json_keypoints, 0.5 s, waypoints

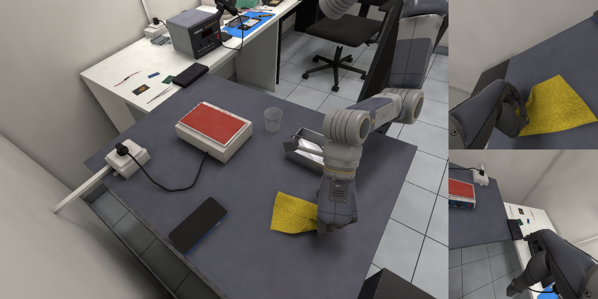R 469 -131 259, 0 0 -100, 100 0 0, 96, tips 15 -12 123, 21 106 124, 4 106 125, -13 107 122, -28 104 102. L 437 617 16, 0 1 -100, -32 -95 -1, 0, tips 18 -41 105, 19 -53 107, 7 -45 62, -10 -43 56, -22 -42 51. Camera 616 821 570, 3 -65 -76, -99 10 -13
{"right": {"points": [469.1, -131.1, 379.1, 410.8, -131.4, 259.2, 526.8, -131.3, 258.9], "thumb": [15.0, -12.0, 123.1], "index": [21.1, 105.6, 124.2], "middle": [3.9, 106.3, 125.3], "ring": [-12.5, 106.7, 121.6], "little": [-28.1, 104.3, 102.2]}, "left": {"points": [436.7, 616.2, 135.7, 433.4, 607.4, 15.6, 439.9, 626.3, 15.7], "thumb": [18.0, -41.0, 105.4], "index": [19.2, -53.4, 107.1], "middle": [6.6, -44.9, 62.3], "ring": [-10.1, -42.6, 55.9], "little": [-21.8, -41.7, 50.9]}}

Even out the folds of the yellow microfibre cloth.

{"right": {"points": [469.1, -131.2, 379.0, 411.0, -131.4, 259.0, 527.0, -131.3, 258.9]}, "left": {"points": [434.1, 610.2, 133.1, 430.0, 602.6, 13.0, 439.6, 620.3, 13.2], "thumb": [18.3, -45.3, 103.4], "index": [20.0, -48.8, 104.6], "ring": [-10.6, -42.1, 56.4], "little": [-21.3, -41.1, 51.6]}}
